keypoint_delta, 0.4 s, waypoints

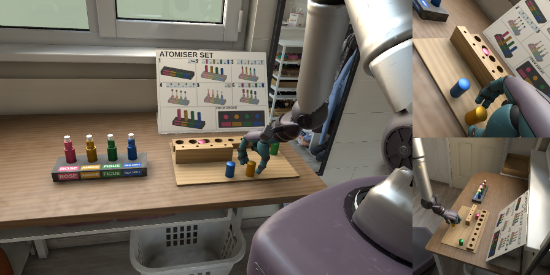R 157 434 664, -2 100 3, -63 -4 78, 37, tips 15 21 124, 24 73 125, 6 73 125, -10 40 66, -22 39 59. Camera 479, 3 47 88, 100 -7 0

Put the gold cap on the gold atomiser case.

R500500500486500517514501483t500511500i500489500m500488500r500500500l501499500
